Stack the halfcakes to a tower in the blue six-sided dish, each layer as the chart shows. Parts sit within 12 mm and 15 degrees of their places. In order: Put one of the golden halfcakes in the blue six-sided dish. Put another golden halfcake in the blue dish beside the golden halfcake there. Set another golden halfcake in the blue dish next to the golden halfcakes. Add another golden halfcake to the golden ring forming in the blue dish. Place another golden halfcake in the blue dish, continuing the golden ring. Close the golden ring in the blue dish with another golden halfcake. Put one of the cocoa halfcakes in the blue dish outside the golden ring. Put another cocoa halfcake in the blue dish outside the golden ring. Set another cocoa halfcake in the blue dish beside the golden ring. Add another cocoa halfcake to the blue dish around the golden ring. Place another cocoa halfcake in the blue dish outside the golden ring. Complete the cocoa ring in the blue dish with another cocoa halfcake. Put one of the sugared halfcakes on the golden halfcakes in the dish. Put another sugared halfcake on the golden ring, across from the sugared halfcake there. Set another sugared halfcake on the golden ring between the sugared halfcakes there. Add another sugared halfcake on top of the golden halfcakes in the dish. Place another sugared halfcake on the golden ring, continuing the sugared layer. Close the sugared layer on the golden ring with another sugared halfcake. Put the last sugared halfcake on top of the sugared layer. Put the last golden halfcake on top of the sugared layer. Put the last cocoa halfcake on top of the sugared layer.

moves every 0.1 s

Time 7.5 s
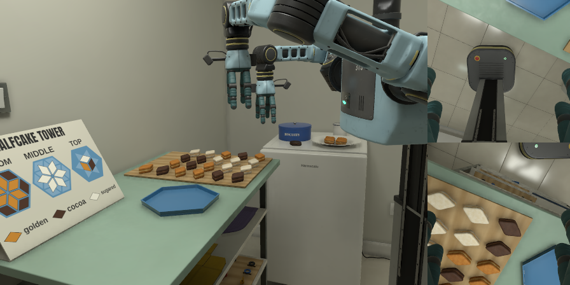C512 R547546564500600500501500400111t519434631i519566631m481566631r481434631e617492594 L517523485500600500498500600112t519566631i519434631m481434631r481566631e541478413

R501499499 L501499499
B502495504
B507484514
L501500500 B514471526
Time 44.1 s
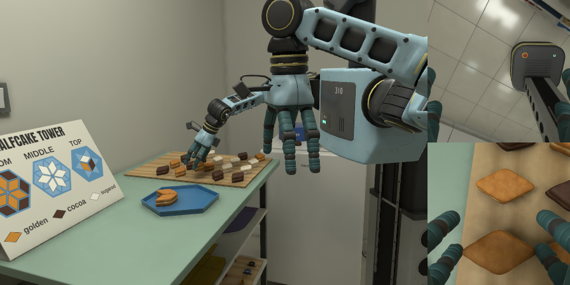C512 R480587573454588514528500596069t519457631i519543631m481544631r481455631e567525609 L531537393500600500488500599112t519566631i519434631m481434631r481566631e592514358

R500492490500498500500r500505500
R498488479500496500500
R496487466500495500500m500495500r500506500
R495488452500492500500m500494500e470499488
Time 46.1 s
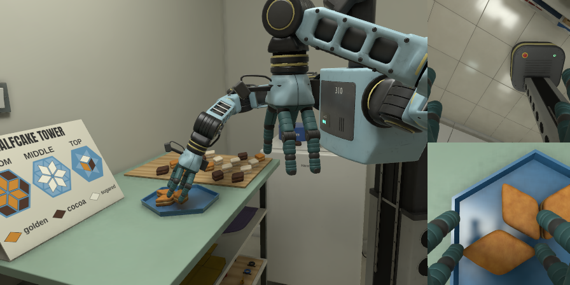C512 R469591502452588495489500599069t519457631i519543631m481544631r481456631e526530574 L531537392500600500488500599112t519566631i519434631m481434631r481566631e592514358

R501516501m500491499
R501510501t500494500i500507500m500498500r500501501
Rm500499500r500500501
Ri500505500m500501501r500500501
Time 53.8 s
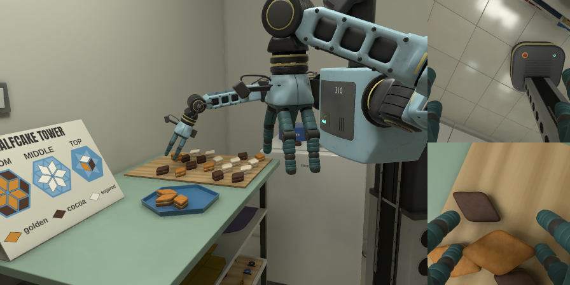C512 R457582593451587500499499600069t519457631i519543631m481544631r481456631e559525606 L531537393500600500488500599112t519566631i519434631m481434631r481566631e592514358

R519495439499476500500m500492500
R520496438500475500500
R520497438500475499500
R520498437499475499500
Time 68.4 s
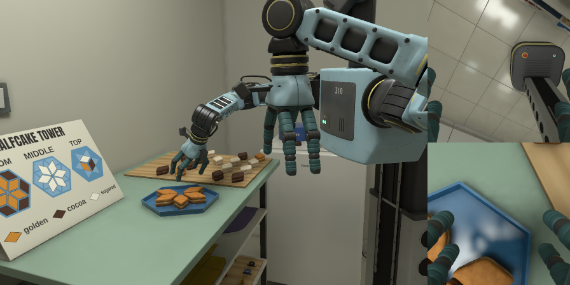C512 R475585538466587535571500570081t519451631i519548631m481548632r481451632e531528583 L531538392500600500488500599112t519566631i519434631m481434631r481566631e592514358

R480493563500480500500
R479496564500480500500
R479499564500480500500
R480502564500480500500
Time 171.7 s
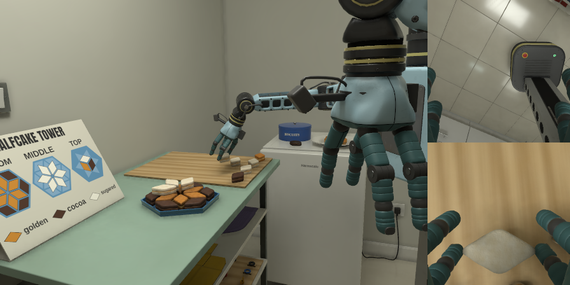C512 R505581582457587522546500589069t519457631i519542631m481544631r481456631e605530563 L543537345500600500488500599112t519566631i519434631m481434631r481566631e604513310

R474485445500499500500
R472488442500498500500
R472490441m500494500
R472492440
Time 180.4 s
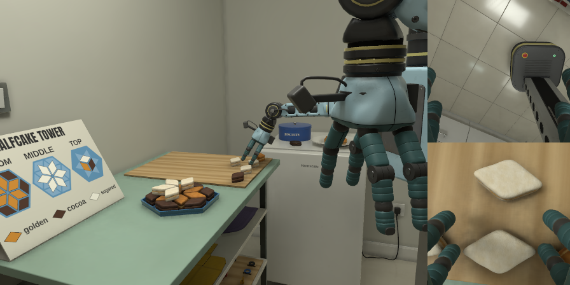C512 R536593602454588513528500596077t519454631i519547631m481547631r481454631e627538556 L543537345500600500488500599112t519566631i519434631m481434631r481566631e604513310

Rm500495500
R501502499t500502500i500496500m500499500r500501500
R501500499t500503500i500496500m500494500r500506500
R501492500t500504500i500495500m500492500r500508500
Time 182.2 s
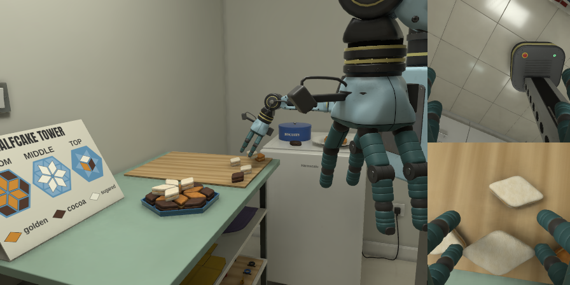C512 R533583598453588512524500597069t519457631i519543631m481544631r481455631e627536556 L543537345500600500488500599112t519566631i519434631m481434631r481566631e604513310

R472483450500487500500m500495500e490496505
R468486443500485500500m500494500e486497506
R466488440500484500500r500506500e482497507
R466490438500483500500e477495508
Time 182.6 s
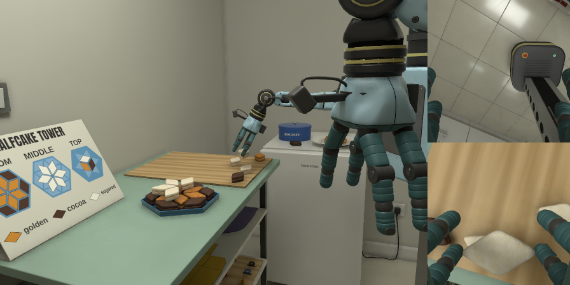C512 R523578582452588505509499600069t519457631i519543631m481544631r481456631e622535558 L543537344500600500488500599112t519566631i519434631m481434631r481566631e604513310

R467492438499483500500r500507500e475494508
R467494438499483500500e470491509
R466495438499483501500m500493501e466491508
R466496437499483501500
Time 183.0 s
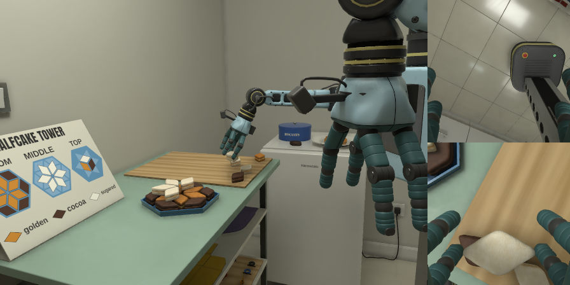C512 R510576562452588496490500600069t519457631i519543631m481544631r481456631e613532561 L543538344500600500488500599112t519566631i519434631m481434631r481566631e604513310

R466496437499483501500m500493500
R467497438500483500500r500507501
R467498438500484500500r500508501
R466499438500484500500m500493500
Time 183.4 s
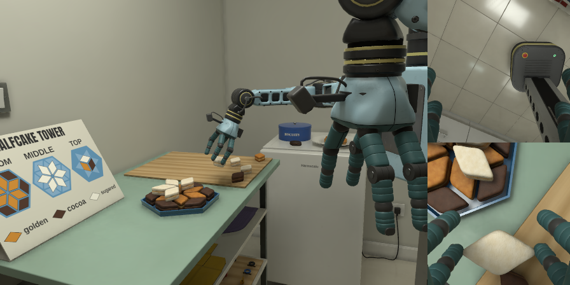C512 R498575541454588487471500596069t519457631i519543631m481544631r481456631e599527563 L543537344500600500488500599112t519566631i519434631m481434631r481566631e604513310

R466500438499484501500r500508500
R466501437499483501500
R466502437499483501500
R468504440499484501500m500492500
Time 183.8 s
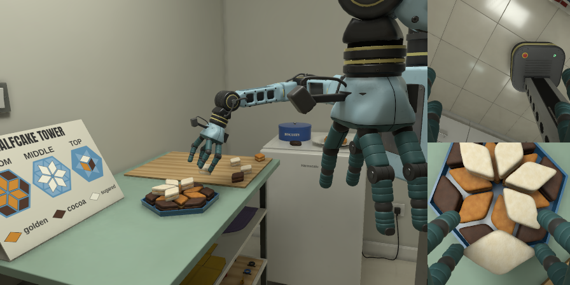C512 R486576521457588478454500589069t519457631i519543631m481544631r481456631e581521561 L543537344500600500488500599112t519566631i519434631m481434631r481566631e604513310

R471505446500486501500
R476506456500489501500e459488479
R482507467500492501500r500508500e468491482
R488510479499495501500r500508500
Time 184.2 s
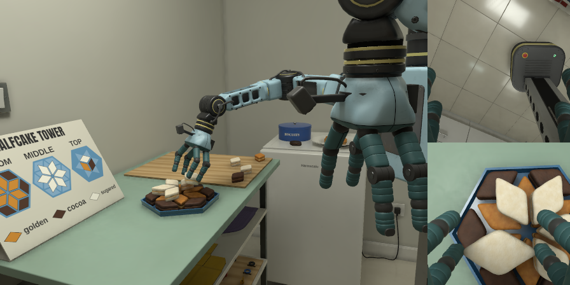C512 R477578505461588472442500582069t519457631i519543631m481544631r481456631e566518555 L543538344500600500488500599112t519566631i519434631m481434631r481566631e604513310

R495516490r500509499
R499521497
R501523500
R501521501500500500500
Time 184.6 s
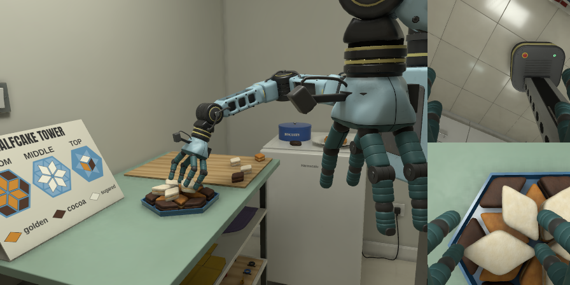C512 R475584503461587471440500580069t519457631i519543631m481544631r481457631e563518553 L543537344500600500488500599112t519566631i519434631m481434631r481566631e604513310

R501516500m500491500
R501510500t500494500i500506500m500498500r500501500
Rm500499500r500500501
Rm500500501r500500501
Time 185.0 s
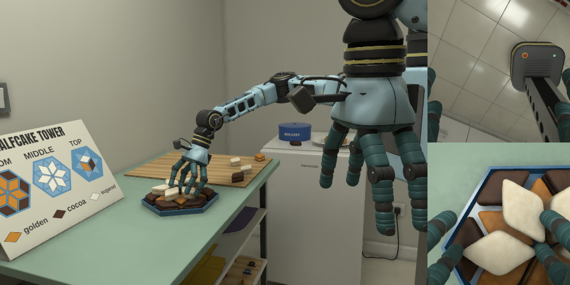C512 R475589503461587471440500580078t519453631i519547632m481544631r481455631e562519553 L543537344500600500488500599112t519566631i519434631m481434631r481566631e604513310

Rm500501501r500500501
Rm500501500r500499500
Rm500501500r500498500
Rm500502500
Rm500503500r500497500
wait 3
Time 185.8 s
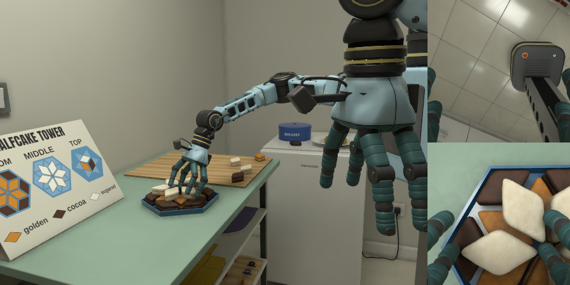C512 R475589503461587471440500580081t519451631i519549632m481549632r481451632e562519553 L543537344500600500488500599112t519566631i519434631m481434631r481566631e604513310

hold
hold
R502499501
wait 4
R501491500
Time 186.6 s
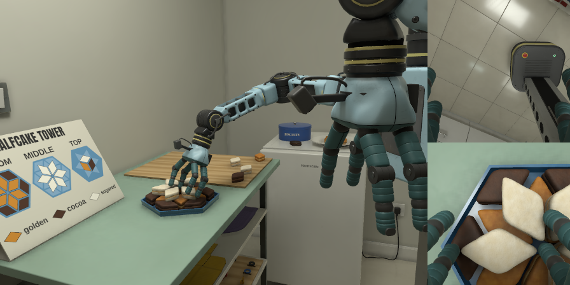C512 R476589503461587471440500580081t519451631i519549632m481549632r481451632e563519553 L543537344500600500488500599112t519566631i519434631m481434631r481566631e604513310

R502483502500501500500
R507477510500505501500
R513478520500510500500
R521483532500516500500
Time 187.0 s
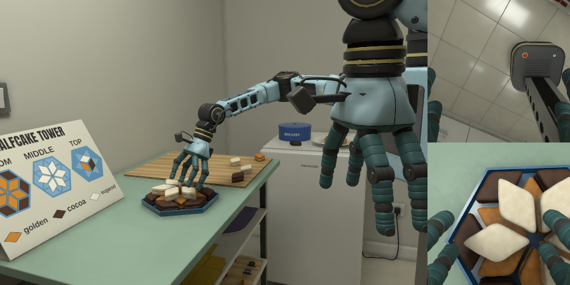C512 R477583506459587473444500583081t519451631i519549632m481549632r481451632e566519555 L543538344500600500488500599112t519566631i519434631m481434631r481566631e604513310

R525488540500520500500
R528493545500523500500
R529496547500524500500
R530497548500524500500
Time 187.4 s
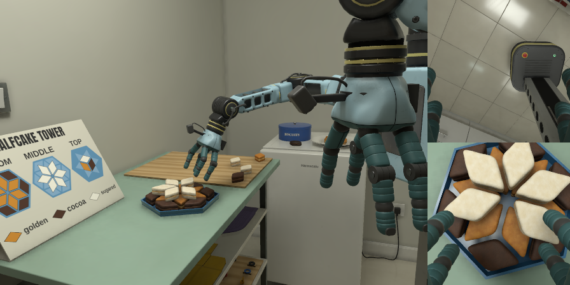C512 R486580519454587483465500594081t519451631i519549632m481549632r481451632e580522561 L543537344500600500488500599112t519566631i519434631m481434631r481566631e604513310

R530498548500524500500
R531499549501524499500
R531500549501524499500
R531501549501524499500e541516502
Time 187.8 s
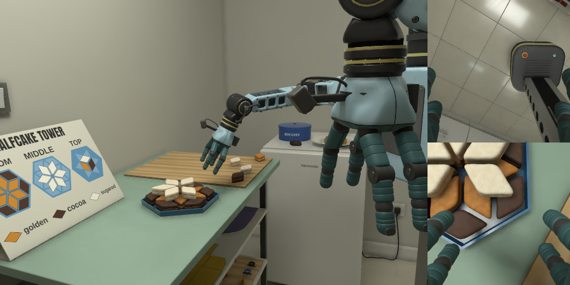C512 R496579535451587496491500600081t519451631i519549632m481549632r481451632e595526563 L543537344500600500488500599112t519566631i519434631m481434631r481566631e604513310

R532502550500524500500e539515499
R532503550500524500500e540514498
R533504550500524500500e537511496
R534505551501524499500e536509495
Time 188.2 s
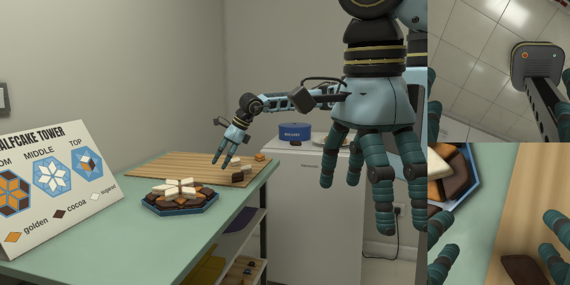C512 R507580551452587508518501598081t519451631i519549632m481549632r481451632e608531562 L543538344500600500488500599112t519566631i519434631m481434631r481566631e604513310

R534506552501524499500e532510493
R535509553501524499500
R534511553500523500500
R532513548500520500500
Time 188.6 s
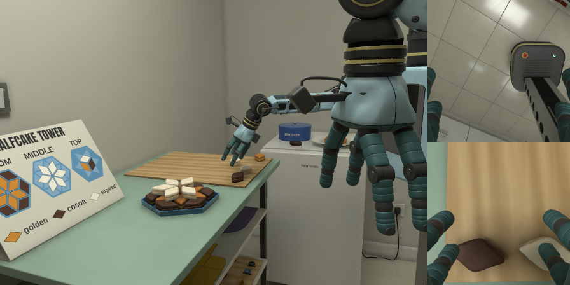C512 R518583568456587521544500590081t519451631i519549632m481549632r481451632e619534560 L543537344500600500488500599112t519566631i519434631m481434631r481566631e604513310

R527514541501516500500
R520513530501511500500e513504495
R514512520e509505496
hold
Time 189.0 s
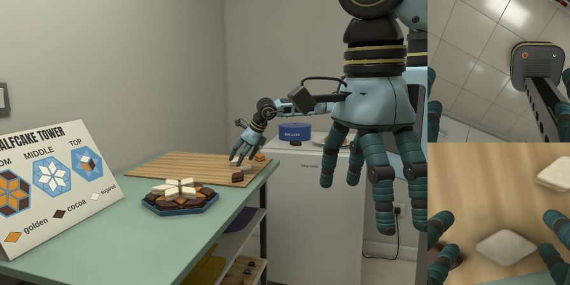C512 R526587580460587527557500582081t519451631i519549632m481549632r481451632e624535557 L543537344500600500488500599112t519566631i519434631m481434631r481566631e604513310

R504504504
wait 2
R501499500
hold
R501503500
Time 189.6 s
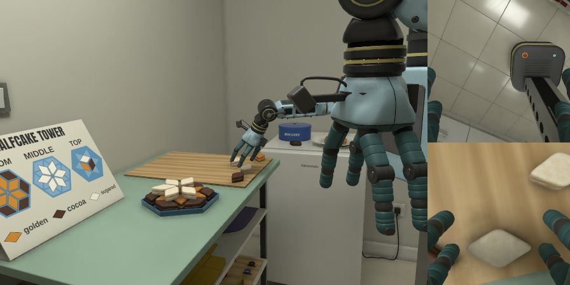C512 R527588581460587528557500582081t519451631i519549632m481549632r481451632e625535557 L543537344500600500488500599112t519566631i519434631m481434631r481566631e604513310

R501510500500499500500
R501515500
R501515500
R501512499t500505500i500496500m500497500r500503500
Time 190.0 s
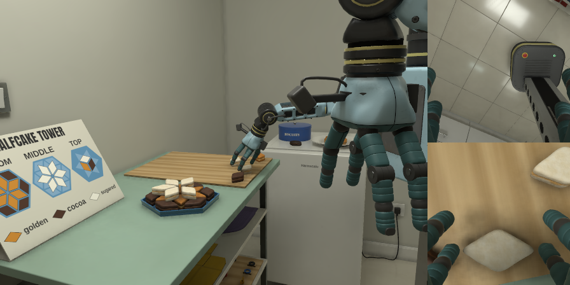C512 R527592581460587528556500583081t519451631i519549632m481549632r481451632e624535557 L543537344500600500488500599112t519566631i519434631m481434631r481566631e604513310

R501507499
Rm500497500r500504500
R501501500t500502500i500497500m500497500r500504500
R501495500i500499500m500499500r500501500
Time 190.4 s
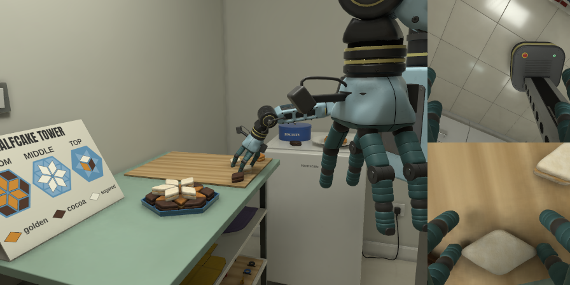C512 R527594581460587528556500583073t519456631i519545631m481546632r481454631e624535557 L543537344500600500488500599112t519566631i519434631m481434631r481566631e604513310

R501487500t500504500i500494500m500494500r500506500
R501480500t500504500e502501499
R501477500t500505500i500494500m500493500r500507500e502501499
R501481500t500498500i500502500m500498500r500502500e502502499
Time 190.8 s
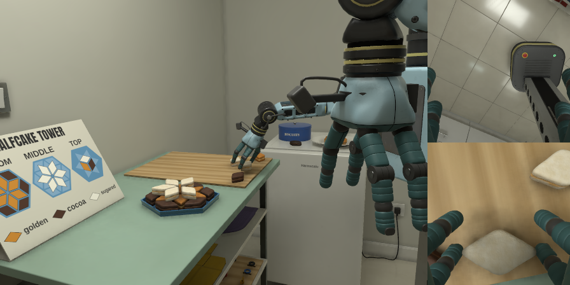C512 R527590581460587528556500583063t519461631i519540632m481545631r481456631e625535557 L543537344500600500488500599112t519566631i519434631m481434631r481566631e604513310

R501488500m500497500
hold
Rr500503500
Rm500496500
hold
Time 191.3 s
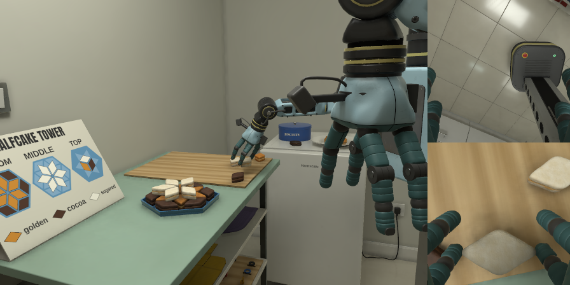C512 R527587581460587528556500583069t519458631i519543632m481545631r481455631e625535557 L543537344500600500488500599112t519566631i519434631m481434631r481566631e604513310

R501498499m500496499r500504499
R499492496500501500500m500495499
R496486492500503500500
R489481483500507500500r500505500
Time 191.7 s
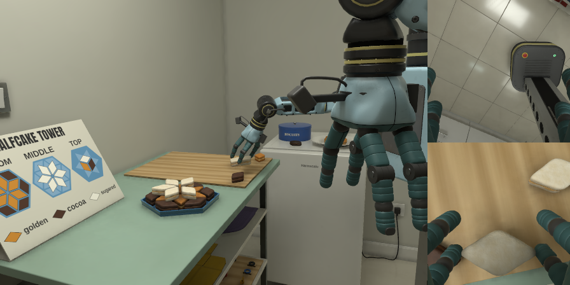C512 R526584580460587528558500582069t519458631i519543632m481544630r481455630e624535557 L543537344500600500488500599112t519566631i519434631m481434631r481566631e604513310

R482479472500511500500m500495500
R473480461500516500500
R468482452500519500500r500506501
R464486447500522500500
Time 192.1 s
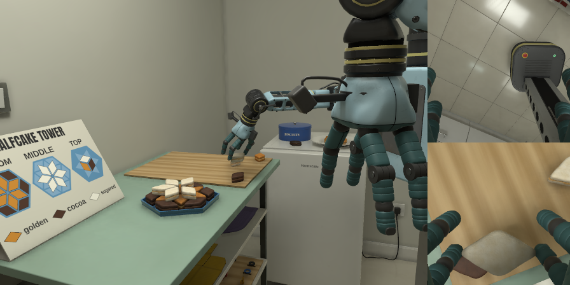C512 R517578568466587535571500570069t519457631i519543632m481544630r481456631e613531561 L543537344500600500488500599112t519566631i519434631m481434631r481566631e604513310

R463489444500523500500
R463492443500523500500m500494501r500506501
R463494443500523500500r500507500
R464496443500523501500
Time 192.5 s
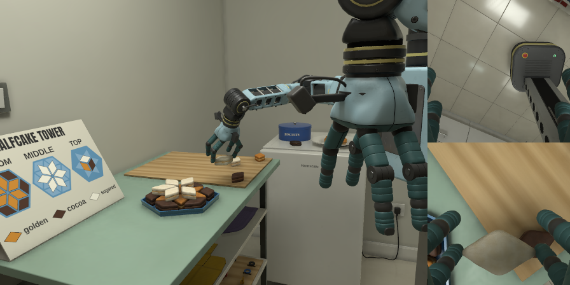C512 R504576550477587542587499549069t519457631i519543632m481544631r481456631e588524563 L543537344500600500488500599112t519566631i519434631m481434631r481566631e604513310

R464498443500522501500e419475469
R464500443500522501500e423476461
R464501444500522501500m500493501
R467503448500520501500
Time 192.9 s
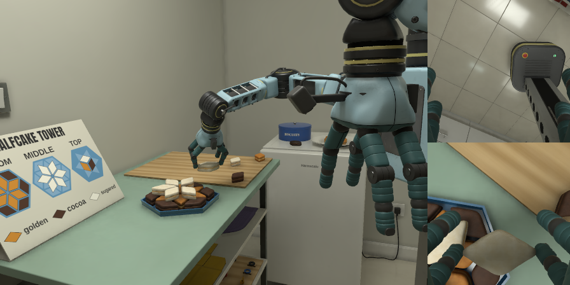C512 R491576533488587547597500526069t519457631i519543632m481544631r481457631e562516552 L543537344500600500488500599112t519566631i519434631m481434631r481566631e604513310

R472506454500517500500m500492500r500507500
R478508464500512500500
R485510475500508501500
R492515486499505501500
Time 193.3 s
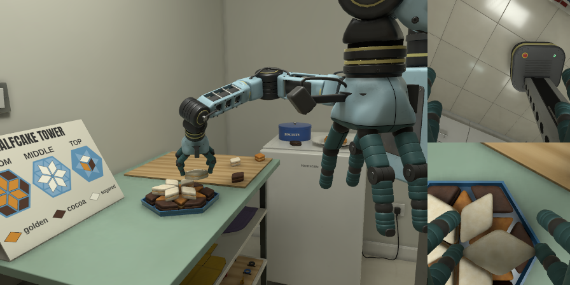C512 R483579521495587549599499512069t519457631i519543632m481544631r481456631e547515540 L543538344500600500488500599112t519566631i519434631m481434631r481566631e604513310

R498520495499502501500
R500523499
R501523501m500492500
R501518500m500492499
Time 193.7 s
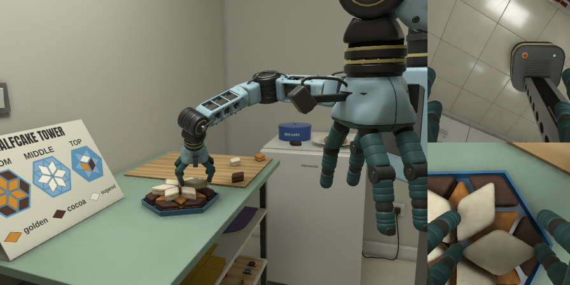C512 R483586520495587549599500510069t519457631i519543632m481544631r481456631e545518538 L543537344500600500488500599112t519566631i519434631m481434631r481566631e604513310

R501513500t500493500i500506500m500498500r500501500
R501507500m500499500r500500501
Rm500500501r500499500
Rm500501500r500499500
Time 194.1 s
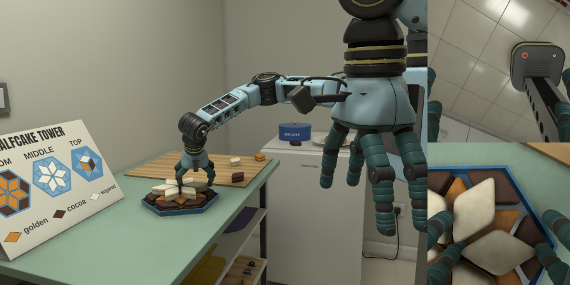C512 R483589520495587548599500511081t519451631i519548632m481545631r481454631e545519537 L543537344500600500488500599112t519566631i519434631m481434631r481566631e604513310

Rm500501500r500499500
Rm500502500r500499500
Rm500503500r500498500
Rm500503500r500498500
Rr500498500
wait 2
R501491500
R502483502500499500500
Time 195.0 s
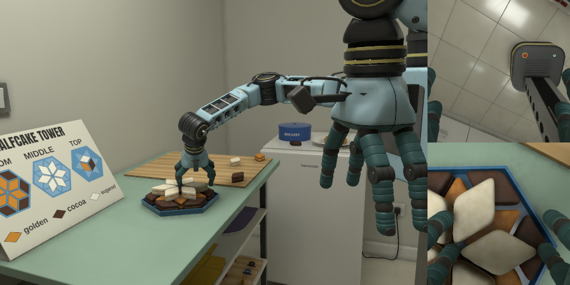C512 R483588520495587548599500511081t519451631i519549632m481548631r481452631e545519537 L543538344500600500488500599112t519566631i519434631m481434631r481566631e604513310

R506477513500495500500
R511478528500491500500
R516482545500485500500
R521488557500481500500
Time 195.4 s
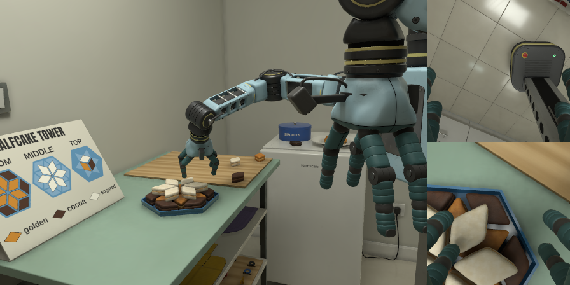C512 R486581529489587547598500522081t519451631i519549632m481548631r481452631e552517544 L543538344500600500488500599112t519566631i519434631m481434631r481566631e604513310

R523493564500479500500
R525496567500478500500
R525497567500478500500
R525499567501478500500
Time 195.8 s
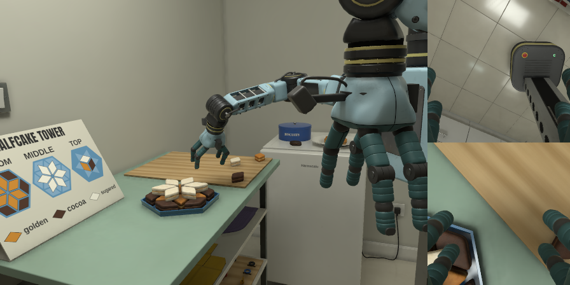C512 R494580551478588543589501545081t519451631i519549632m481548631r481452631e572520558 L543537344500600500488500599112t519566631i519434631m481434631r481566631e604513310

R525499567501478500500
R525501567501478500500
R525502567500478500500e559518508
R525503567501479500500e551520503
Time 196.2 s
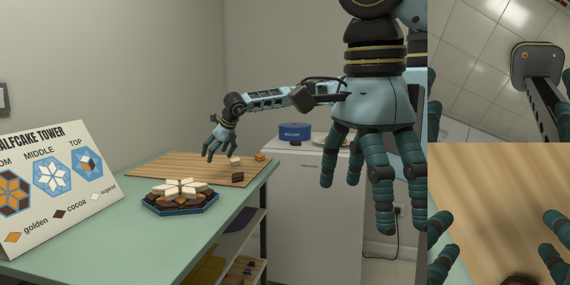C512 R503580572468588536575500566082t519451631i519549632m481548631r481452631e594526563 L543537344500600500488500599112t519566631i519434631m481434631r481566631e604513310

R525505566501479500500e545517500
R525507566501479500500e537513498
R526509566500479500500e529511497
R525509565500481501500
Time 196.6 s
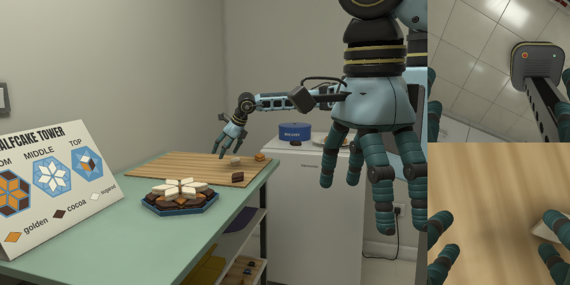C512 R511583593461588527558500582082t519451631i519549632m481548631r481452631e607531563 L543537344500600500488500599112t519566631i519434631m481434631r481566631e604513310

R523512557501484501500
R519513548501487501500
R515513535
R510510523501495500500
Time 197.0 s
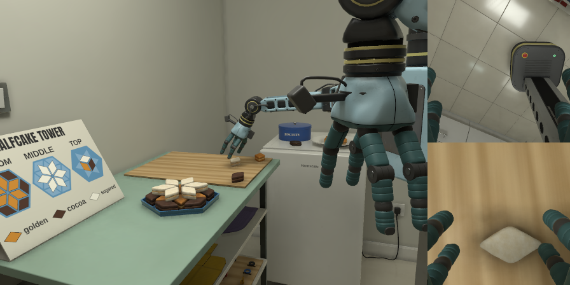C512 R517587608457588522546501589082t519451631i519549632m481548631r481452631e609532562 L543537345500600500488500599112t519566631i519434631m481434631r481566631e604513310

R506506512
hold
hold
hold
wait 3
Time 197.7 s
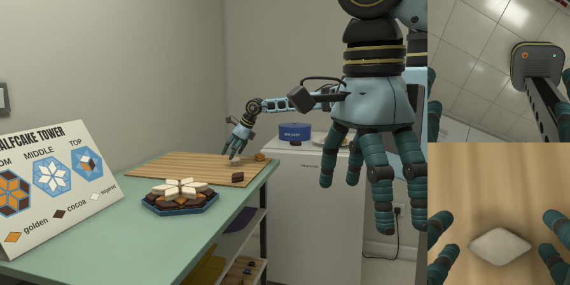C512 R518589610457587522545500589082t519451631i519549632m481548631r481452631e609532562 L543537345500600500488500599112t519566631i519434631m481434631r481566631e604513310

R501499499
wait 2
R500506500
R500513500
R500516501
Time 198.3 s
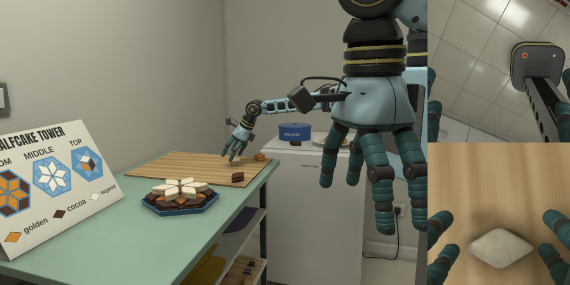C512 R518591611457587522545500589082t519451631i519549632m481548631r481452631e608532562 L543537344500600500488500599112t519566631i519434631m481434631r481566631e604513310

R500514500t500505500i500497500m500496500r500504500e497502500
R501509500e498504500
Ri500496500r500504500
Rt500503500i500496500m500497500r500503500
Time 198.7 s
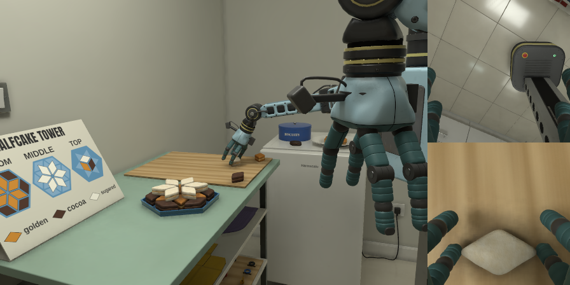C512 R518594611457587522545500589074t519455631i519546632m481546631r481454631e608533562 L543537345500600500488500599112t519566631i519434631m481434631r481566631e604513310

R501499499i500498500m500497500r500503500
R501491499t500504500i500495500m500493500r500507500
R501483499
R501477500t500504500i500494500m500492500r500508500
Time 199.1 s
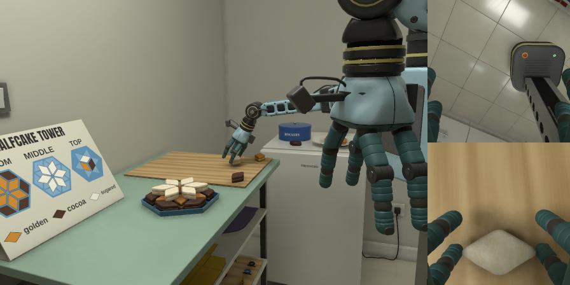C512 R518591611457587522545500589065t519459631i519541632m481545631r481456631e608533562 L543537345500600500488500599112t519566631i519434631m481434631r481566631e604513310

R501478499t500498500i500501500m500498500r500502500
R501484499
Rm500498500r500502500
Rm500497500r500503500
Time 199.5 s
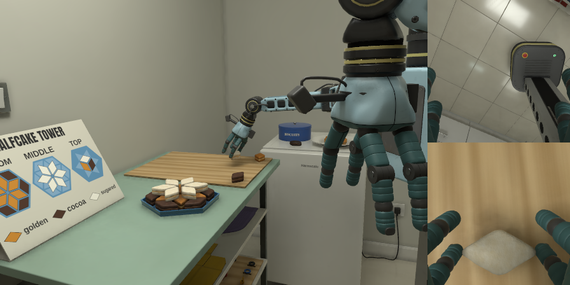C512 R518587611457587522545500589068t519457631i519542632m481545631r481455631e609532562 L543537344500600500488500599112t519566631i519434631m481434631r481566631e604513310

hold
R501499500
Rm500496500r500504500
R500495498
R499488495
R495480488m500495500r500505500
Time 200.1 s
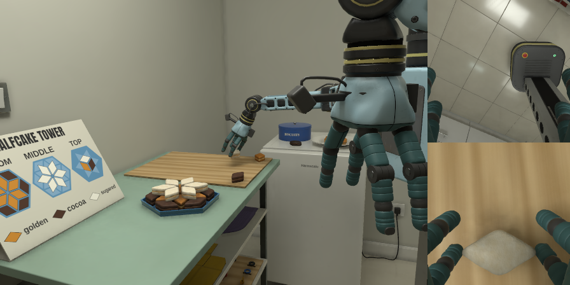C512 R517585610457587522545500589069t519457631i519542632m481545631r481455631e609532562 L543537345500600500488500599112t519566631i519434631m481434631r481566631e604513310

R489475478
R482473467e494497501
R475474456500499500500m500495500r500505500e490497501
R471477448m500494500e484495502
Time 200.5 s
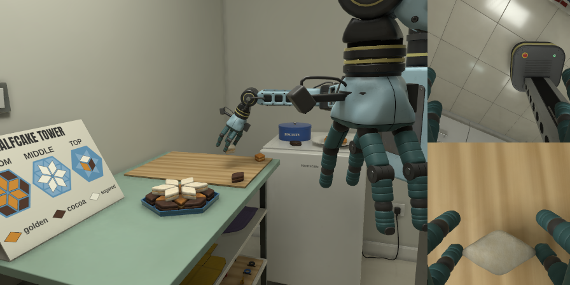C512 R511577600457587522544500590069t519457631i519542632m481544631r481456631e607531562 L543537345500600500488500599112t519566631i519434631m481434631r481566631e604513310

R469481444r500506500e481492502
R468485442500499500500e476491502
R468487442
R468490441500498500500m500494500
